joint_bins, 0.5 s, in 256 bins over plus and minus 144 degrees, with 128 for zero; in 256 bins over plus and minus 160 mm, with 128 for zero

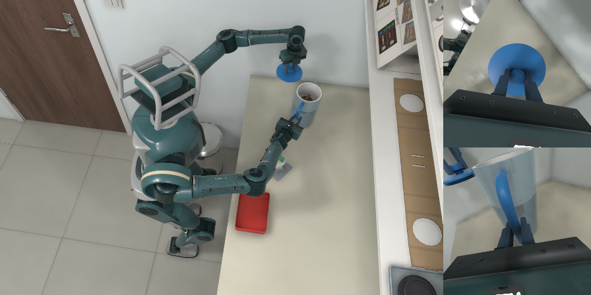R joints 83 -6 -116 63 -32 -11 -48, 565 243 115, 48 82 -31, 86 -50 -1, 16. L joints 88 56 -72 67 82 -104 -58, 529 447 216, 0 1 -100, 92 38 1, 30. Torso joints 379. Base. Camera 259 -766 1548, -2 51 -86, 100 3 0

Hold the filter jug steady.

128 128 128 128 128 128 128 0 116 128 127 128 127 140 122 0 128 128 128 128
